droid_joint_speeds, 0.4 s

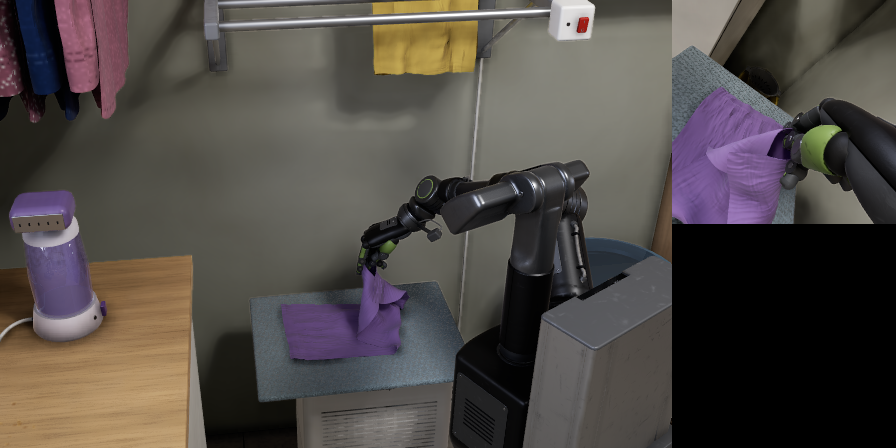R joints 144 27 9 81 12 -42 -70, 578 -156 172, 5 5 -100, 66 75 7, 0, tips 20 70 101, 24 84 113, 3 34 105, -12 48 55, -26 46 51. Torso joints 465. Camera -578 814 1149, 70 -52 -50, -60 -80 -1

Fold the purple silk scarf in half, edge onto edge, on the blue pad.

[-0.54, -0.15, 0.29, -0.39, 0.08, 0.09, -0.09, 1.00, 0.000, 0.000, 0.000, 0.000, 0.000, 0.000, 0.000, 0.000, 0.000, 0.000, 0.000, 0.000, 0.000, 0.000, 0.000, 0.000]
